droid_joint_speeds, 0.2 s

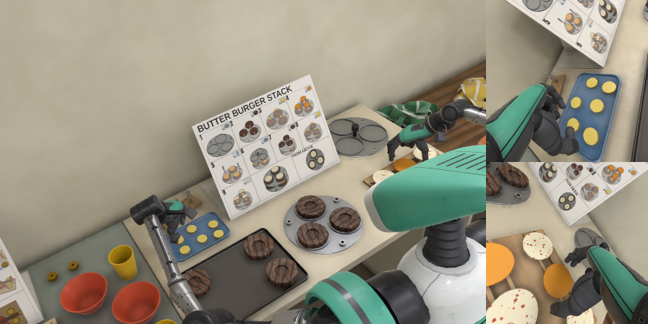R joints 100 82 -93 98 103 -52 -23, 529 -373 46, 0 -1 -100, 82 57 -1, 80, tips 15 -1 124, 24 94 126, 6 94 125, -10 40 66, -22 39 60. L joints 63 42 -25 68 69 -79 -32, 644 341 45, -1 -1 -100, -81 59 0, 22, tips 16 -20 106, 17 -72 108, 6 -43 74, -10 -40 66, -21 -39 59. Torso joints 206. Base. Camera -290 501 1038, 71 -29 -64, -46 -88 -11

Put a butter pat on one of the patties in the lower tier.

[0.00, 0.00, 0.00, 0.00, 0.00, 0.00, 0.00, 0.17, 0.000, 0.000, 0.000, 0.000, 0.000, 0.000, 0.000, 0.000, 0.000, 0.000, 0.000, 0.000, 0.000, 0.000, 0.000, -0.05, -0.04, -0.02, -0.13, -0.05, 0.12, -0.05, 0.77, 0.000, 0.000, 0.000, 0.000, 0.000, 0.000, 0.000, 0.000, 0.000, 0.000, 0.000, 0.000, 0.000, 0.000, 0.000, 0.000, 0.000, 0.000, 0.00]
